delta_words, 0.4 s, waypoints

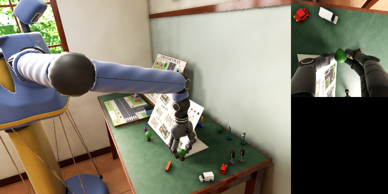R 123 614 710, 1 100 1, -92 1 -40, 28, tips 0 -25 176, 15 26 178, -15 25 178. Base. Camera 702, -4 39 92, 100 10 0

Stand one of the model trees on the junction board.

R left 100 up 40 away 91 ccw 1 tipleft 1 close 14t500506498i500495499m500494498 B500500501
